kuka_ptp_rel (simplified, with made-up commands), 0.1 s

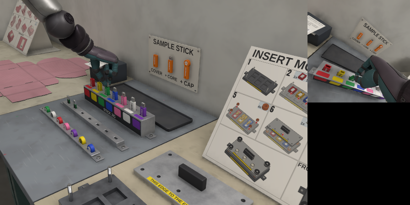R joints -33 49 -30 107 -19 -11 49, 603 60 99, 9 -1 -100, 98 -16 9, 0, tips 15 40 124, 17 52 126, 6 45 65, -10 42 57, -22 41 52. Torso joints 737. Base. Camera 145 -735 447, 58 70 -42, 78 -63 1

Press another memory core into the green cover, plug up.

PTP_REL {A1 -0.32, A2 0.74, A3 -0.39, A4 -0.02, A5 -0.39, A6 -0.55, A7 0.92}
GRIP(0.6)
SET_little({little_x -0.1, little_y 1.0, little_z -0.2})
